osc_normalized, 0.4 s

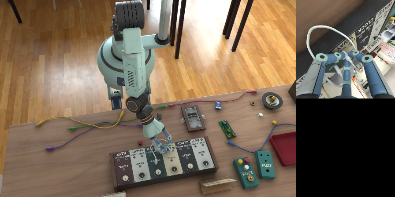R 531 84 82, 59 38 -72, 60 39 70, 10, tips 0 -9 142, 10 9 148, -10 12 147. Base. Camera 1058 -99 1199, -58 12 -80, 18 98 1

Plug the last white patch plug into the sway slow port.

[-0.003, -0.001, 0.055, 0.000, 0.000, 0.000, 0.82, 0.000, -0.011, -0.002, 0.093, 0.079, 0.046, -0.085, 0.084, 0.044, 0.000, 0.000, 0.000]
